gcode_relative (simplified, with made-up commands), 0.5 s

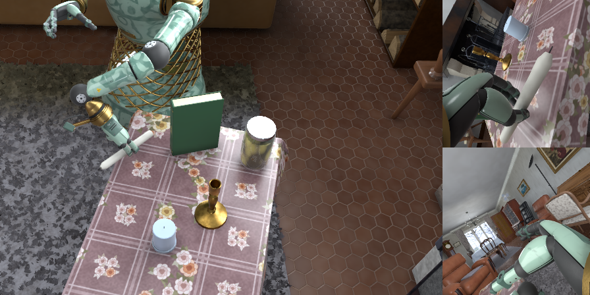R 406 77 720, 42 91 -2, 89 -40 23, 81, tips 13 -10 103, 18 89 104, 3 90 105. L 450 249 421, -27 8 -96, -11 -99 -5, 16, tips 13 -25 104, 18 -54 105, 3 -54 105. Camera 1057 826 1496, -56 -27 -78, -53 85 9

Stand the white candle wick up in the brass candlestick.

T1 G91 G1 X0.0 Y0.2 Z0.0
T2 G91 G1 X14.8 Y26.9 Z98.8 A8.2 B-16.3 C6.2 S1.0
T2 M100 (thumb) 1.1 -4.8 -1.9
T2 M100 (index) -0.4 2.7 -1.9
T2 M100 (middle) 0.6 1.2 -0.2
